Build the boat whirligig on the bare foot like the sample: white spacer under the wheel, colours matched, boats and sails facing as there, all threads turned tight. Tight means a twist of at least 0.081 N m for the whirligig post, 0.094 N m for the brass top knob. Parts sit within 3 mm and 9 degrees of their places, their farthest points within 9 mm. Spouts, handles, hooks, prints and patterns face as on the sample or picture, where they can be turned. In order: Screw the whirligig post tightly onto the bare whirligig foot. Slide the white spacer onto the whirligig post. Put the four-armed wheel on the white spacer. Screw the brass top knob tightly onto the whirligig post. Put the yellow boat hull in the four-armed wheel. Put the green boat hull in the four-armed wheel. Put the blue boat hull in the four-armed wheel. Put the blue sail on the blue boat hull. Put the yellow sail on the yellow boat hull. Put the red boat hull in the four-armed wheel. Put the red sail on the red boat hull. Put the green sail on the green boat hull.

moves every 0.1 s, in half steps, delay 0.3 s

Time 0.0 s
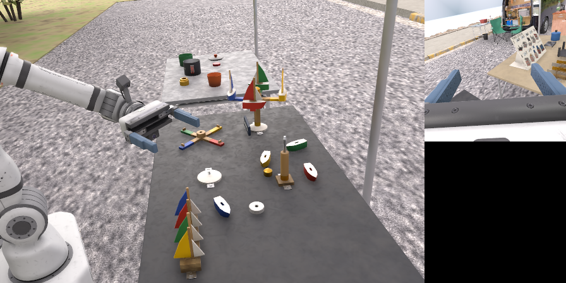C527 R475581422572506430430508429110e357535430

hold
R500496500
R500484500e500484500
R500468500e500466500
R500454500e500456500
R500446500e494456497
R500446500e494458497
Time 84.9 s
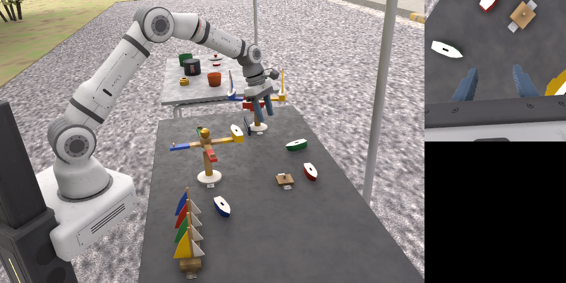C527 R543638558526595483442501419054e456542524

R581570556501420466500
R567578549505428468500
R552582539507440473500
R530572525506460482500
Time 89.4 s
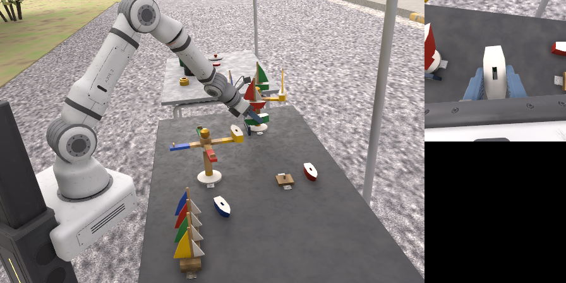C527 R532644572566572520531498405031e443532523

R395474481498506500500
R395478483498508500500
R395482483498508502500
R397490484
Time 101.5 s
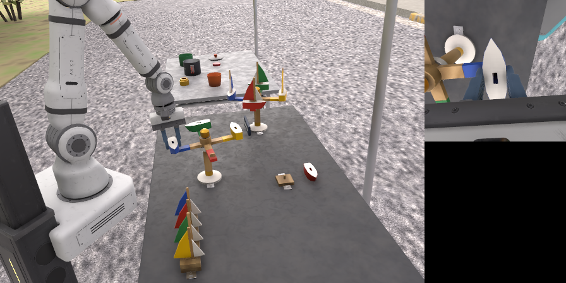C527 R456645530507600500402507479031e410510498

R500492500500500504500
hold
R500496502
R500478500
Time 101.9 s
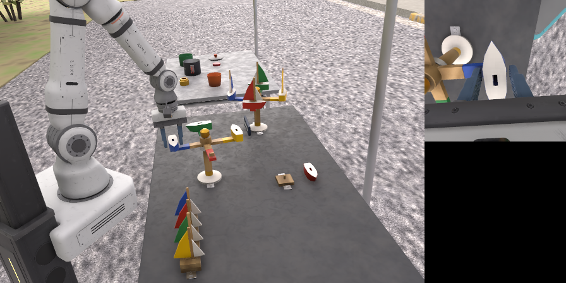C527 R456643530501600500402501480047e410510497

R501458494500504500483
R508450463500522500500
R515454431500544500500
R519474407500568500500
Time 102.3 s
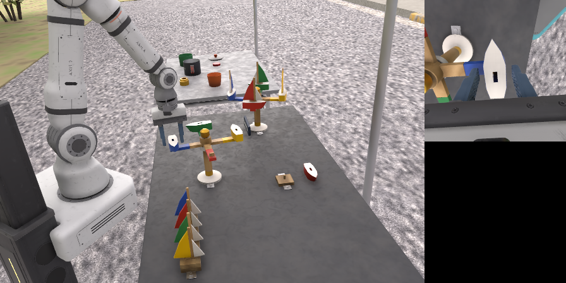C527 R456640530501600499402501480050e409510496

R520496400500586500500
R522514398500594500500
R522522398500596500500
R520528398498596500500
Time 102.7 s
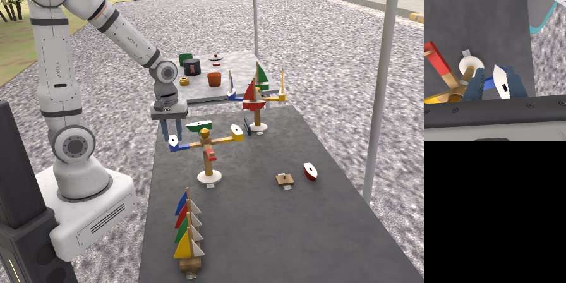C527 R459632515501600500401501516033e400508488

R520534400498596500500
R522540402498596500500
R520550405500592500500
R516568421500572500500
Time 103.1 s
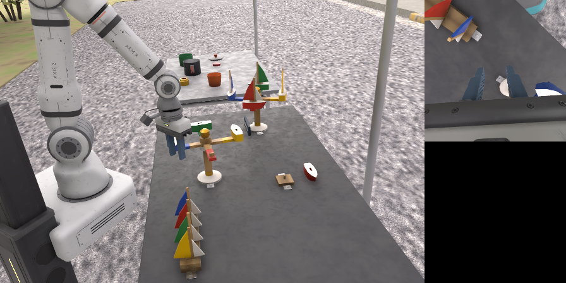C527 R463637494501600500434500575033e402508485

R512586441498550500500
R507580467498526500500
R503562488
R498534498
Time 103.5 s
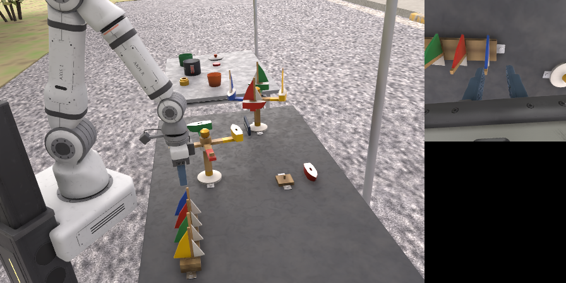C527 R467649476501600501485499599033e416510481

hold
hold
hold
R502516500
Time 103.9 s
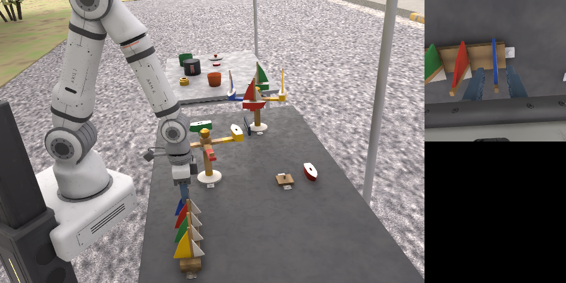C527 R468660473501600500492500600033e431515478

R502532502
R502542502
R500540500500502500482
R500534500
